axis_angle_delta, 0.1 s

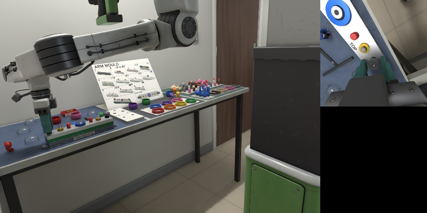R 650 406 876, 0 0 -100, -97 25 0, 36. Base. Camera -297 473 1171, 82 -51 -27, -54 -84 -7

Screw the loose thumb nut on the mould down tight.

position: 0.0 0.0 0.0; rotation: 0.00 0.00 1.00 30.0
base: 0.0 0.0 0.0
